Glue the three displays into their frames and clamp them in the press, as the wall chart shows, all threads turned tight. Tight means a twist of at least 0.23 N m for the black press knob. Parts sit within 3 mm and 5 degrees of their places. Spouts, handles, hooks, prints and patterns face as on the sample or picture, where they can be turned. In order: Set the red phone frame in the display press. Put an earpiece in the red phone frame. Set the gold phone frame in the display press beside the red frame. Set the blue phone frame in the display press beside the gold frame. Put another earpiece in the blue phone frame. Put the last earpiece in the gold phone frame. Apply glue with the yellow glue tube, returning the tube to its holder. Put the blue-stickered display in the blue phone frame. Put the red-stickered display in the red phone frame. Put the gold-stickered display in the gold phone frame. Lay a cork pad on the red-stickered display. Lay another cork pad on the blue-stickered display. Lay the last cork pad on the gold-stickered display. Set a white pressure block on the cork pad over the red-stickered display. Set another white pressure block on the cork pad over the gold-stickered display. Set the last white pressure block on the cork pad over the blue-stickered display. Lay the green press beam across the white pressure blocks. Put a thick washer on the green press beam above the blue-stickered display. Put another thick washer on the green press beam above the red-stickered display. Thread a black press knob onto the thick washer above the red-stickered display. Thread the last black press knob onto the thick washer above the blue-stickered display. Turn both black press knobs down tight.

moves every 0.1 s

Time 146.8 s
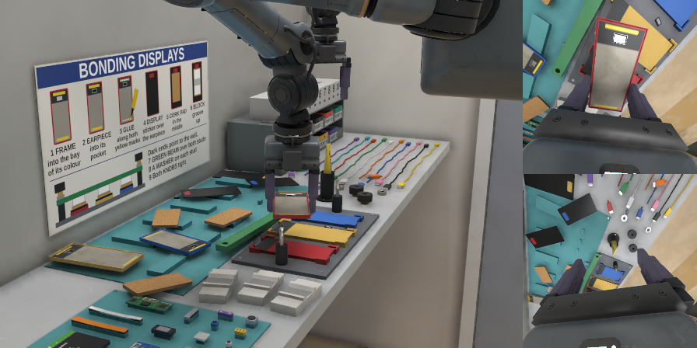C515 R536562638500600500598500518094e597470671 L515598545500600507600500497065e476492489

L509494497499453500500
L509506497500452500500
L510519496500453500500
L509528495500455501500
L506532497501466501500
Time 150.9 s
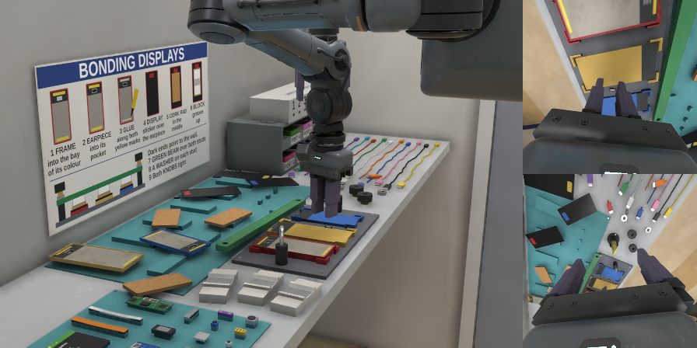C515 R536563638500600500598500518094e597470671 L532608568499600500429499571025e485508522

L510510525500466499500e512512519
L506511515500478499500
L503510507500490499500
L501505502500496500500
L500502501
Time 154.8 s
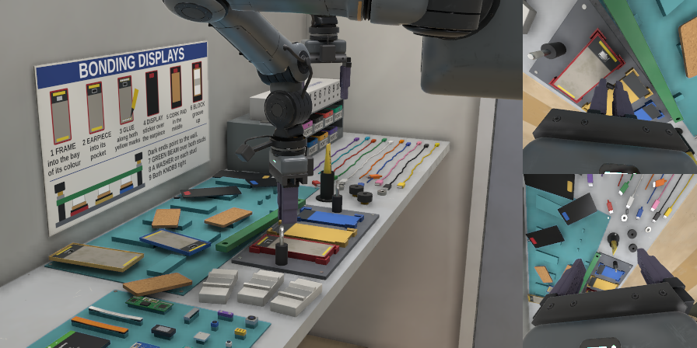C515 R536562638500600500598500519094e597469671 L513608557500600500476500597015e478498503

L478510481500526501500
L488510489500516501500
L494508495500507500500
L498505498500503500500
hold
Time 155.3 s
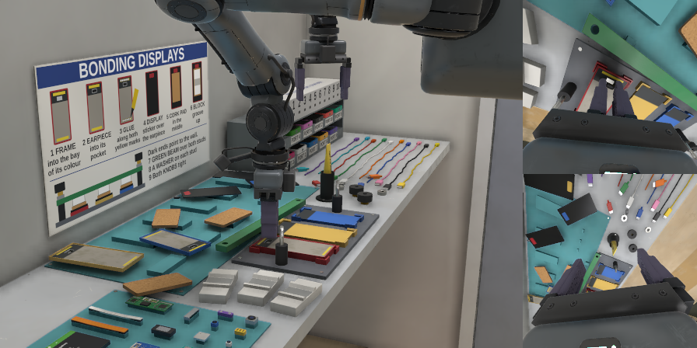C515 R536562638500600500598500518094e597469671 L505612549500600500511500599015e477498498

L500501500
hold
hold
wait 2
L500501500500501500500
L500503500500502499500
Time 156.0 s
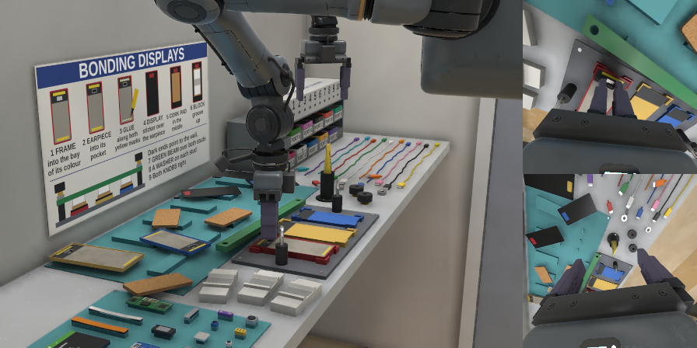C515 R536562638500600500598500519094e597469671 L505613549500600500512500599015e477498498

L500505500
L499505500
L500505501
L500504501500500500510
L500502500500500500506
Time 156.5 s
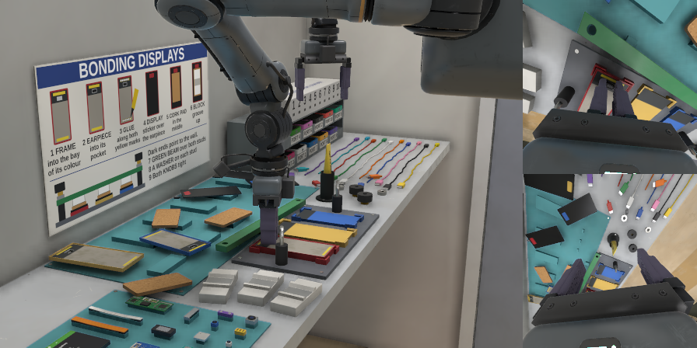C515 R536562638500600500598500518094e597469671 L505615550501600500513500599015e477500498

hold
hold
hold
hold
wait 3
L499496500
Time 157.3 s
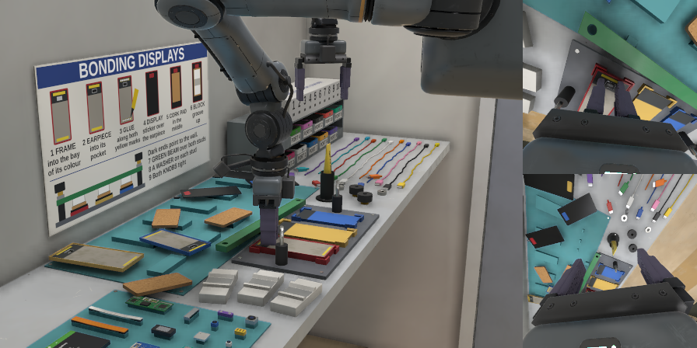C515 R536562638500600500598500518094e597469671 L505615549501600500513500599021e477500498

L497491499
L488487497500502500500
L478486494500503500540
L466487491500503500540e497494473
L457489488500504500540e497497468
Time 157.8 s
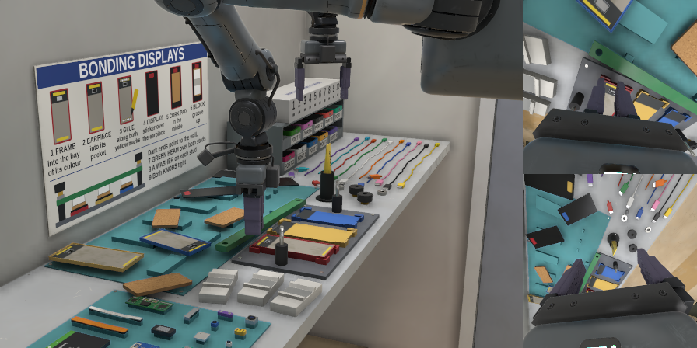C515 R536562638500600500598500518094e597470671 L495609547501600500516500599021e476496490

L453491485500504500540
L450493486500504501540e499499473
L450496486500505501540e500504479
L450497485500505500530e501500487
L450498486500505500500
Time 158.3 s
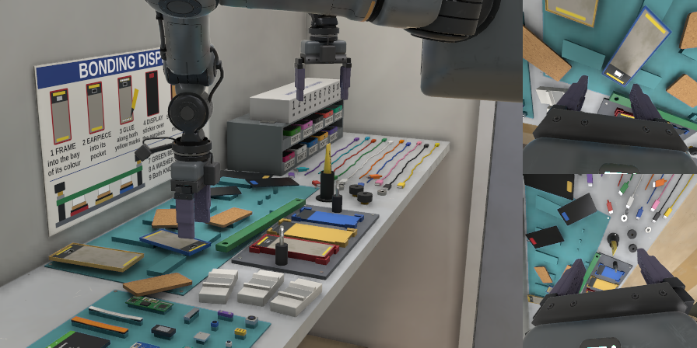C515 R536563638500600500598500518094e598470671 L468606539501600500525500597083e476495478

L450499486500505500500
L450501486500504500500
L451504486500504501500e499510502
L458506488500504501500e499513505
L467508490500503500500
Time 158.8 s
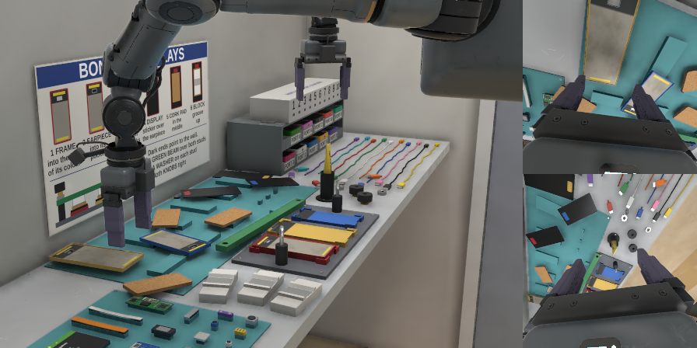C515 R536562638500600500598500519094e597469671 L441607531501600500533500594084e475498478

L479509494500502501500
L490509497500501501500e499510502
L496506499e499510499
Le501506498
hold
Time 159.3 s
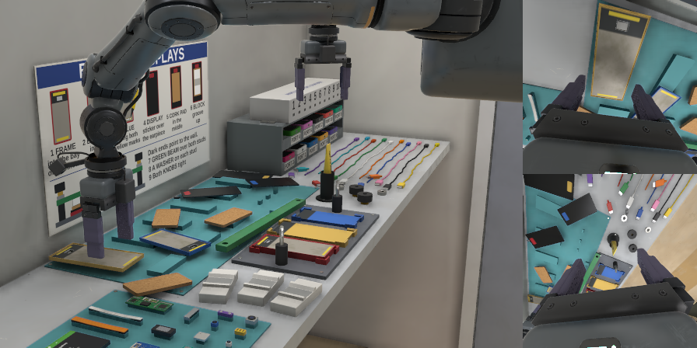C515 R536562638500600500598500518094e598470671 L435610529500600500535500594084e475503479

hold
hold
L500504501
L500509501
L501513501500501500500
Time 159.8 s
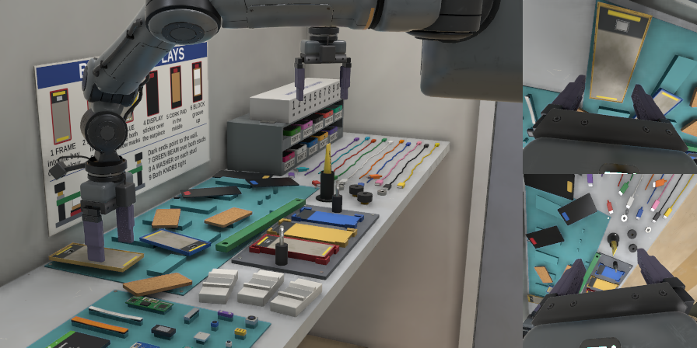C515 R536562638500600500598500518094e598470671 L435613530500600500535500594084e475504480

L501514500
L500511500
L500507500
hold
hold
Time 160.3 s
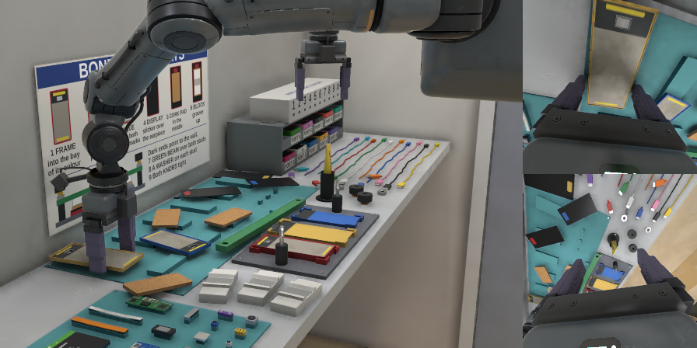C515 R536562638500600500598500519094e598470671 L435617530500600500536500593084e475507481

L499500500500500500484
hold
hold
hold
hold
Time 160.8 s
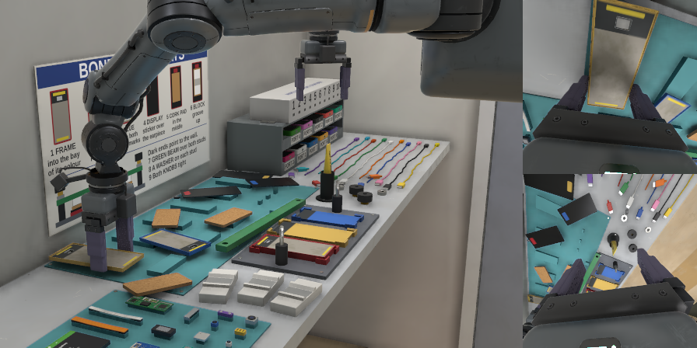C515 R536562638500600500598500519094e598470671 L435617530500600500536500593072e475507482

hold
L500500500500500500494
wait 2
L501495500
L502490500
L510488503
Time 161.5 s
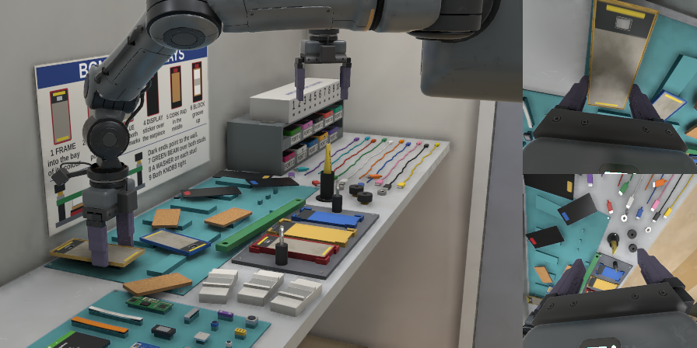C515 R536562638500600500598500518094e598470671 L436614530500600500536500593072e475506481

L521488507
L532489511
L539491513500501500500
L545493515
L547494516500501499500
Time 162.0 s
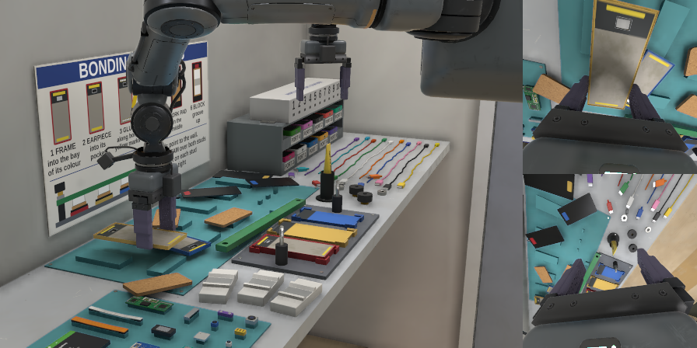C515 R536562638500600500598500518094e598470671 L457609537500600500537500593072e475502476

L548495516
L548496516
Re500499500 L548498516500501500500e499499513
L548498516
L548499517500501500500
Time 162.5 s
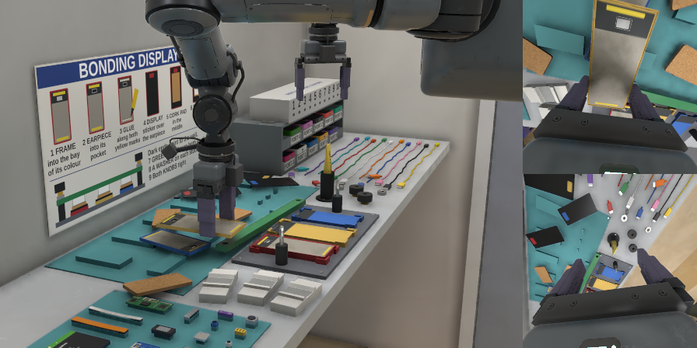C515 R536562638500600500598500519094e597469671 L481607545500600500538500593072e475502481

L548500516
L549500516500501499500
L549500516
L548501516500501500500
L548503516e507508537
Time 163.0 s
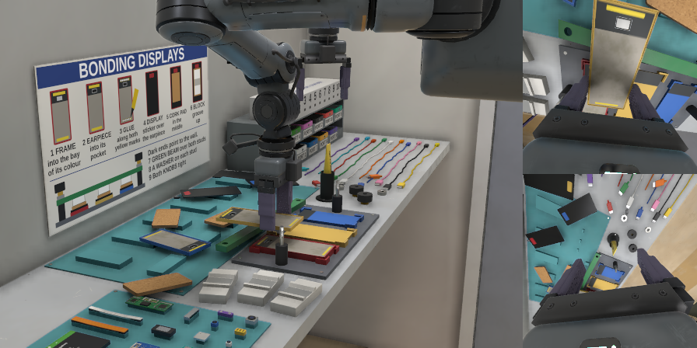C515 R536562638500600500598500518094e597469671 L510608555500600500540500592072e476506496

L547504516500501500500e509508538
L546505515e512509539
L539507513500501500500e513510535
L532508510e512511528
L520507507e508511516
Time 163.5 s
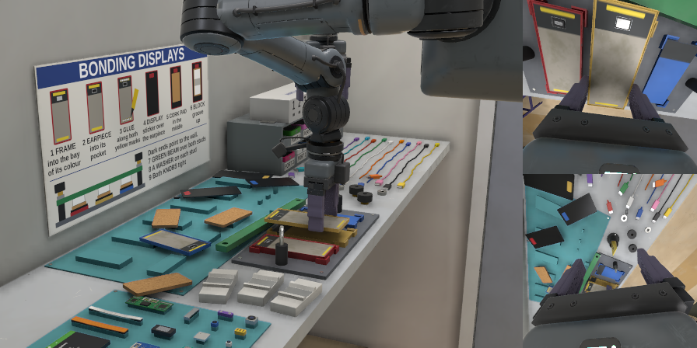C515 R536562638500600500598500518094e597469671 L532611562500600500541500591072e483512516

L510506504e505509508
L504504501e502504503
L501502500
L500501501
hold
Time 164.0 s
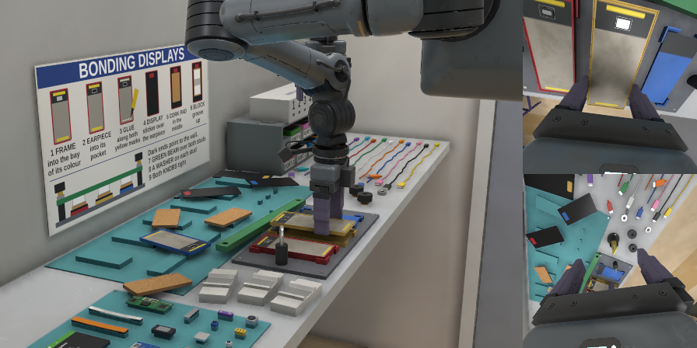C515 R536562638500600500598500519094e597469671 L534613563500600500541500591072e484514518

hold
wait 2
L499501499500501499500
L499502499
L499504500
L500505500
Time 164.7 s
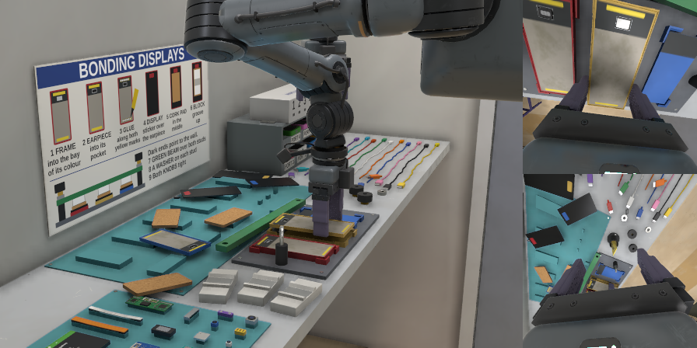C515 R536562638500600500598500518094e597469671 L533614563501600500542499591072e484515517

L500506500
L500506500
L500504500
L500503500500500500510
L500502500500500500507
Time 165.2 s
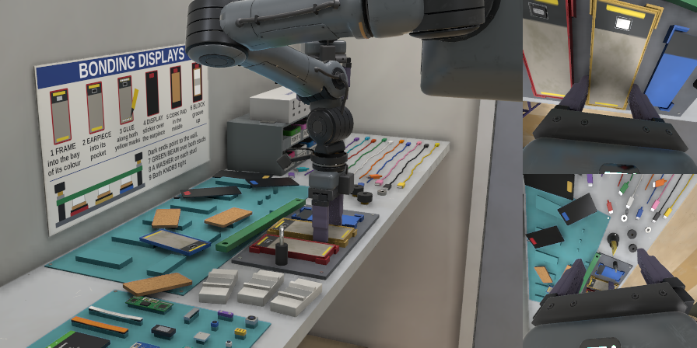C515 R536562638500600500598500518094e597469671 L533617563501600500542499591072e484517517

hold
L500500500
hold
hold
hold
hold
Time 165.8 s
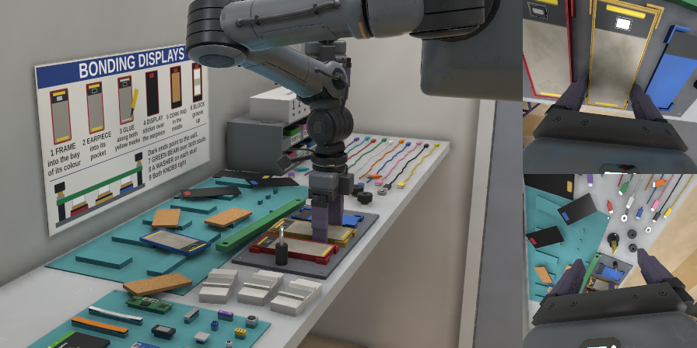C515 R536562638500600500598500519094e597469671 L533617563501600500542500591079e484517517

L500495500
L498489499500498500500
L490486498500488500500
L480485496499476500495
L470486493499464500500e489480479
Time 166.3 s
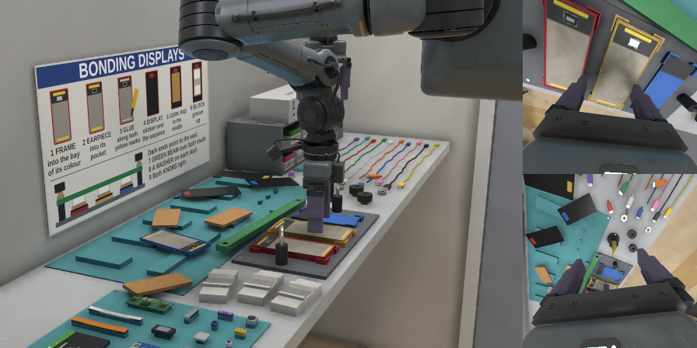C515 R536562638500600500598500518094e597469671 L529611562501600500524500597079e482514513

L463488492500455500500e489478475
L459491492500451500500
L458494491499449500500
L459495491499449500500
L458496491500449500500e495500471
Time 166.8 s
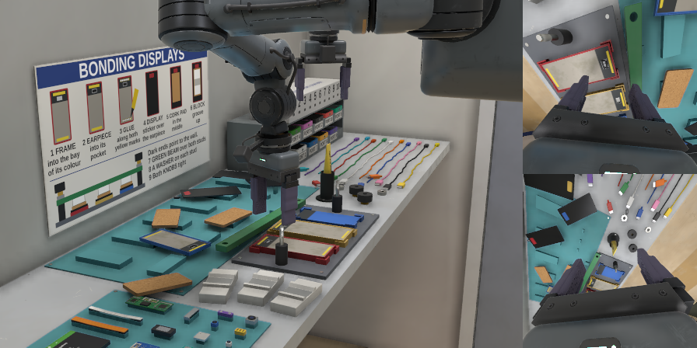C515 R536562638500600500598500519094e598469671 L507606557501600500436501577074e477509497

L458497491500449500500e497500476
L458498491499449500500e498496482
L459499492499449500500e498493486
L458500491500448501500e499499484
L458501490500449501500e500505484
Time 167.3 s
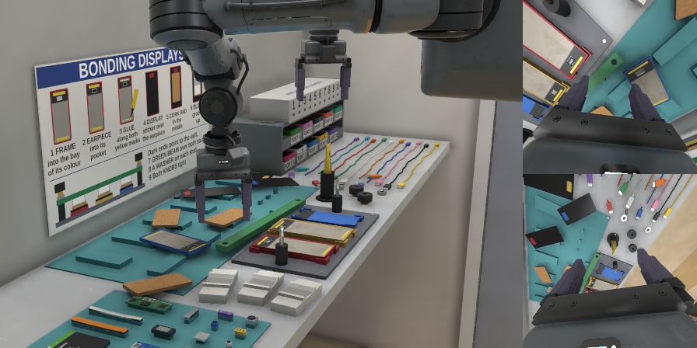C515 R536562638500600500598500519094e598470671 L481605551501600500403501478074e475507485

L459503492499450500500e500506490
L465507492499456500500e500507495
L471507493500464501500
L479507497500475501500
L489509498500486500500
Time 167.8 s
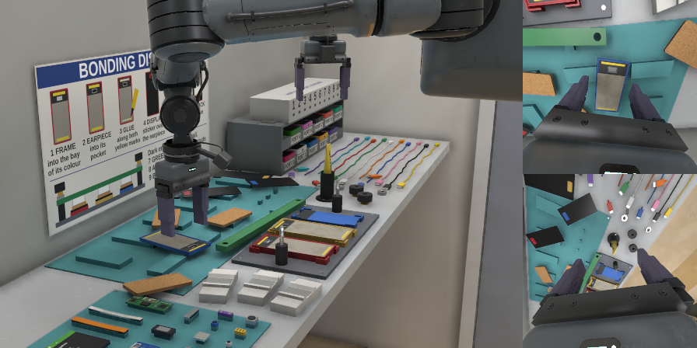C515 R536562638500600500598500519094e597469671 L465609548501600500438500421074e476511482

L497506499500494500500
L499502499
hold
hold
hold
L500505500
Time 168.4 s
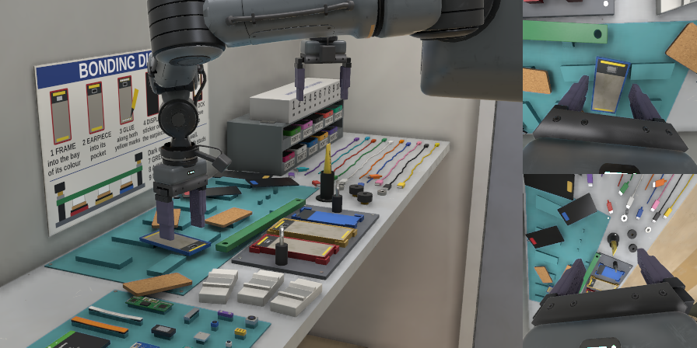C515 R536562638500600500598500519094e597469671 L464610548501600500441500419074e476512482

L499509501
L500513501501501501500
L500514500
L500512500
L500507501
